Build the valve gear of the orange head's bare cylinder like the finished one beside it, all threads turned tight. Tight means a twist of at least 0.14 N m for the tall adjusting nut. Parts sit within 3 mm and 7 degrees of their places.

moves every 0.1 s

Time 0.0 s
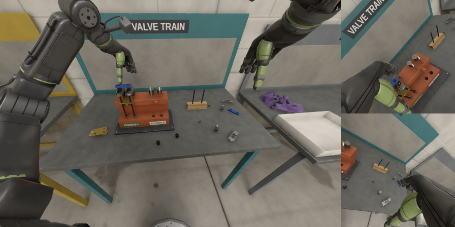C540 R556535330500600500520500598096t515488623i521606624m504606625r487607622l472604602e606509256 L454548365499600499479499402096t515512623i521394624m504394625r487393622l472396602e401547307

R500499499 L500499499
hold
R497501498499500502500
R493504498499500505500
R489507498498500509500
R484510498496500512500
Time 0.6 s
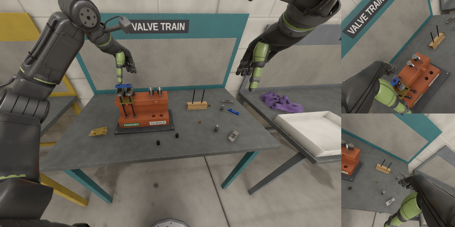C540 R553537329493600498520504598096t515488623i521606624m504606625r487607622l472604602e607511257 L454548365499600499479499402096t515512623i521394624m504394625r487393622l472396602e401547307

R478512497494500516500
R474513496492501519500e502509507
R470513495491502523500e503510507
R466512493488504526500e504514509 L501498498
R464508491486505529500e504517511
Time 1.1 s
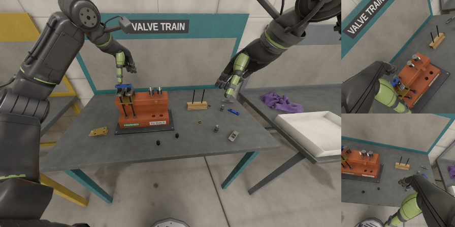C540 R536543327456588483517527595096t515488623i521606624m504606625r487607622l472604602e608516261 L454548365499600499479499402096t515512623i521394624m504394625r487393622l472396602e401547307

R463505491483507531500e504519511
R463500490479508534500e505521511
R464495491475510536500e505523511
R467489493471512537500
R472484497466514538500
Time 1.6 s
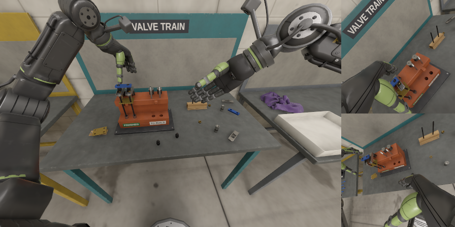C540 R514541322411533469501570572096t515488623i521606624m504606625r487607622l472604602e610528266 L454548365499600499479499402096t515512623i521394624m504394625r487393622l472396602e401547307

R478479503462515539500
R486478510457516539500
R495479517453516539500
R504480524450516539500e505529503
R513481532447516540500
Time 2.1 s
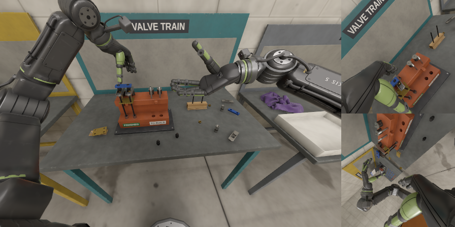C540 R508527332413451508452587507096t515488623i521606624m504606625r487607622l472604602e613544270 L454548365499600499479499402096t515512623i521394624m504394625r487393622l472396602e401547307

R522480538448517540500
R529478540451517539500
R532476536457517536500
R534476530461517533500
R534481524464516530500
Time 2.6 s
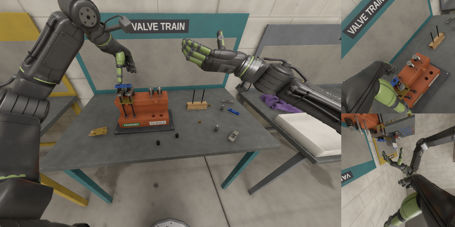C540 R525516355469448580405523478096t515488623i521606624m504606625r487607622l472604602e615552269 L454548365499600499479499402096t515512623i521394624m504394625r487393622l472396602e401547307

R534489519465515529500
R535499517464515528500e502497497
R536507516464515527500
R536516515464516525500
R538523513464517523500e499494500
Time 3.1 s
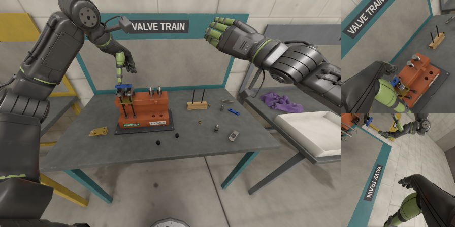C540 R546520366511507599406467512096t515488623i521606624m504606625r487607622l472604602e616549267 L454548365499600499479499402096t515512623i521394624m504394625r487393622l472396602e401547307

R537528509464516519500e498496502
R534532503463515517500e497494503
R528532494463513515500e497491502
R522531485464510513500e497492502
R515527478465507512500
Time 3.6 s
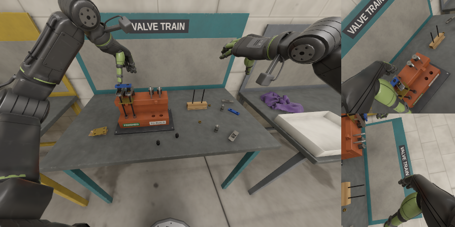C540 R563539364522572566427467560096t515488623i521606624m504606625r487607622l472604602e615545267 L454548365499600499479499402096t515512623i521394624m504394625r487393622l472396602e401547307

R510522472466505511500
R506517469468502509500
R504512470471499508500
R504508473474497507500
R506505480479495505500e495493504
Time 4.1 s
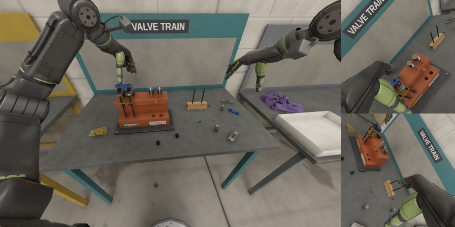C540 R566549347509598516432494573096t515488623i521606624m504606625r487607622l472604602e614542269 L454547365499600499479499402096t515512623i521394624m504394625r487393622l472396602e401547307

R507503490486493504500e495492504
R507502499492494503500e495494504
R507502503495495503500e495497504
R507501505498496502500e495497505
R507501505499496501500e496498503
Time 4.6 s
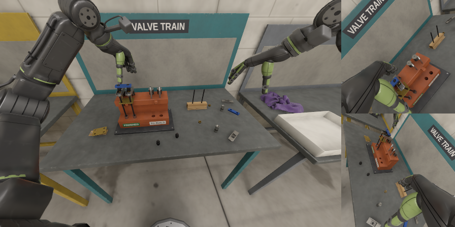C540 R570551346502600500425501566096t515488623i521606624m504606625r487607622l472604602e611539270 L454548365499600499479499402096t515512623i521394624m504394625r487393622l472396602e401547307

R505500504500497501500
R504500503500498501500
R503500502
hold
hold
